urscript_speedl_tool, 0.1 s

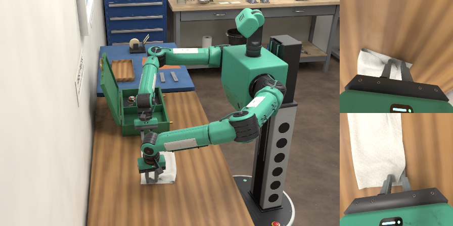R -120 1041 1603, 5 94 -33, -99 0 -13, 26. L -86 1046 1325, -3 98 18, -98 1 -21, 26. Base. Camera 1064, 0 48 88, 100 1 0

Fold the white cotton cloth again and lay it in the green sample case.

speedl(in_tool([0.037, 0.001, -0.103, 0.05, -0.02, -0.07]), a=5) # right
rq_move(105) # right
speedl(in_tool([-0.027, -0.012, -0.107, 0.04, -0.01, 0.17]), a=5) # left
rq_move(104) # left
set_base([0.000, 0.000, 0.00])
